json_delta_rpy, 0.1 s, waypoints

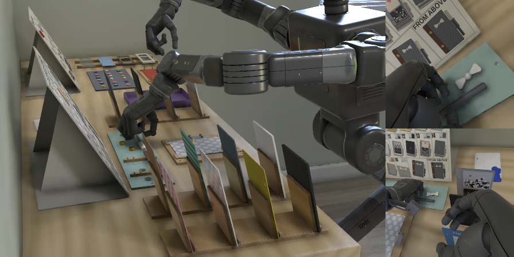R 433 -278 216, -21 65 -73, 95 -5 -32, 26, tips 15 26 124, 24 67 125, 6 67 125, -10 40 66, -21 39 60. L 564 -98 6, 0 0 -100, -100 1 0, 11, tips 18 -29 106, 17 -65 108, 6 -44 74, -10 -40 66, -21 -39 60. Base. Camera 825 1295 531, -27 -90 -33, -96 29 0

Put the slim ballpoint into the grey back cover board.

{"right": {"position": {"x": -0.1, "y": 0.0, "z": 0.1}, "rotation": {"roll": -0.4, "pitch": -0.2, "yaw": 0.3}, "thumb": {"thumb_x": 0.1, "thumb_y": -0.2, "thumb_z": 0.0}, "index": {"index_x": 0.1, "index_y": -0.1, "index_z": -0.4}, "middle": {"middle_x": 0.0, "middle_y": -1.6, "middle_z": -0.1}, "ring": {"ring_x": 0.2, "ring_y": 0.4, "ring_z": 0.4}, "little": {"little_x": 0.4, "little_y": -0.7, "little_z": -0.5}}, "left": {"position": {"x": -0.4, "y": 0.6, "z": -11.1}, "rotation": {"roll": -0.1, "pitch": 0.0, "yaw": 0.7}, "thumb": {"thumb_x": 0.0, "thumb_y": -0.7, "thumb_z": -0.1}, "index": {"index_x": -0.2, "index_y": 0.0, "index_z": -0.1}, "middle": {"middle_x": 0.7, "middle_y": 0.0, "middle_z": -0.1}, "ring": {"ring_x": -0.1, "ring_y": 0.5, "ring_z": -0.5}, "little": {"little_x": 0.3, "little_y": 0.7, "little_z": -0.4}}, "base": {"forward": 0.2, "left": 0.1, "turn_left": 0.0}}
